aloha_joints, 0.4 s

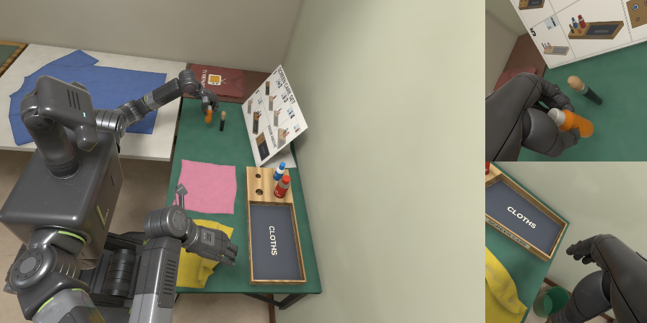R joints 112 47 -83 134 -105 94 -94, 382 -133 255, 0 0 -100, 100 0 0, 96, tips 15 -12 123, 21 106 124, 4 106 125, -13 107 122, -28 104 102. L joints -4 53 40 115 41 -96 27, 353 568 133, -1 0 -100, -81 -59 0, 21, tips 15 -29 124, 22 -66 125, 4 -66 126, -12 -60 122, -27 -62 109. Torso joints 261. Base. Camera 348 -402 1002, 14 61 -78, 99 -3 15
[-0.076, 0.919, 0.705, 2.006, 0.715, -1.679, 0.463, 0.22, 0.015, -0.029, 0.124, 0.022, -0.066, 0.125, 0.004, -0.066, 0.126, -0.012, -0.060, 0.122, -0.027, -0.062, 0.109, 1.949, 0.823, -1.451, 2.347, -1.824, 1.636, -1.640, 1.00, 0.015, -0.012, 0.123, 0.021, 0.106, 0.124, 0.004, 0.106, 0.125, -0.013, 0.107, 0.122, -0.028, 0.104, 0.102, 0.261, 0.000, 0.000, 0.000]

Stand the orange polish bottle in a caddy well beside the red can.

[0.177, 0.972, 0.284, 2.102, 0.651, -1.747, 0.754, 0.07, 0.017, -0.048, 0.118, 0.021, -0.055, 0.122, 0.004, -0.058, 0.123, -0.012, -0.060, 0.121, -0.027, -0.062, 0.109, 1.949, 0.822, -1.451, 2.346, -1.824, 1.636, -1.640, 1.00, 0.015, -0.012, 0.123, 0.021, 0.106, 0.124, 0.004, 0.106, 0.125, -0.013, 0.107, 0.122, -0.028, 0.104, 0.102, 0.261, 0.000, 0.000, 0.000]
